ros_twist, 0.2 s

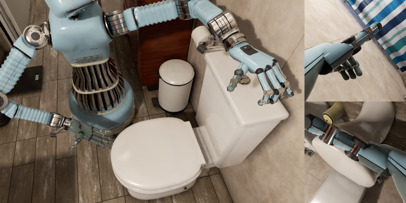R 486 -11 74, 36 70 61, 27 55 -79, 108, tips 123 35 39, 29 204 87, 5 201 111, -20 206 87, -43 176 76. L 773 503 577, 44 11 -89, -87 -20 -46, 0, tips 112 -93 55, 25 -106 128, 6 -111 127, -12 -116 123, -30 -152 106. Camera 1095 115 1083, -59 14 -80, 23 97 1

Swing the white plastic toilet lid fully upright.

right_twist: {linear: {x: 0.026, y: 0.004, z: -0.002}, angular: {x: 0.00, y: 0.01, z: 0.08}}
right_gripper: {position: 0.108}
right_thumb: {thumb_x: 0.000, thumb_y: 0.000, thumb_z: 0.000}
right_index: {index_x: 0.000, index_y: 0.000, index_z: 0.000}
right_middle: {middle_x: 0.000, middle_y: 0.000, middle_z: 0.000}
right_ring: {ring_x: 0.000, ring_y: 0.000, ring_z: 0.000}
right_little: {little_x: 0.000, little_y: 0.000, little_z: 0.000}
left_twist: {linear: {x: 0.000, y: 0.000, z: 0.000}, angular: {x: 0.00, y: 0.00, z: 0.00}}
left_gripper: {position: 0.000}
left_thumb: {thumb_x: 0.000, thumb_y: 0.000, thumb_z: 0.000}
left_index: {index_x: 0.000, index_y: 0.000, index_z: 0.000}
left_middle: {middle_x: 0.000, middle_y: 0.000, middle_z: 0.000}
left_ring: {ring_x: 0.000, ring_y: 0.000, ring_z: 0.000}
left_little: {little_x: 0.000, little_y: 0.000, little_z: 0.000}
